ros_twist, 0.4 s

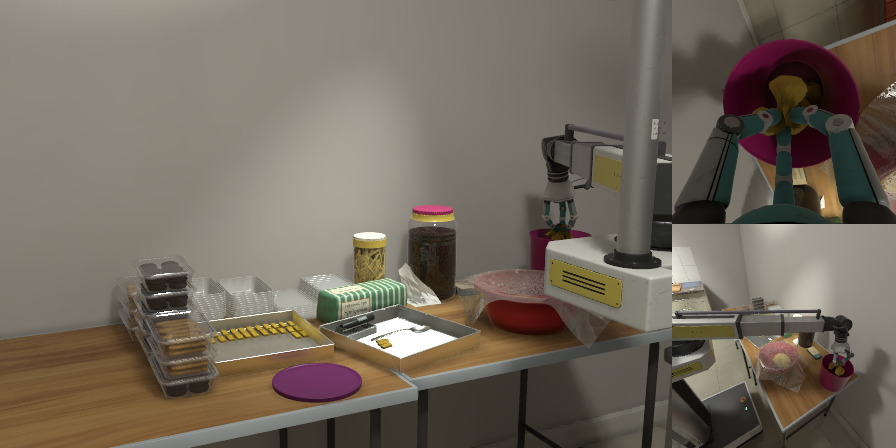R 764 -402 191, 6 -21 -98, -64 74 -20, 12, tips 0 -13 145, 14 9 145, -12 7 145. Camera -907 1098 614, 90 -40 -19, -41 -91 -1

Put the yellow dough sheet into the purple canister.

twist: {linear: {x: -0.001, y: -0.002, z: -0.003}, angular: {x: 0.06, y: 0.19, z: -0.02}}
gripper: {position: 0.010}
thumb: {thumb_x: 0.000, thumb_y: 0.000, thumb_z: 0.000}
index: {index_x: 0.000, index_y: 0.000, index_z: 0.000}
middle: {middle_x: 0.000, middle_y: 0.000, middle_z: 0.000}
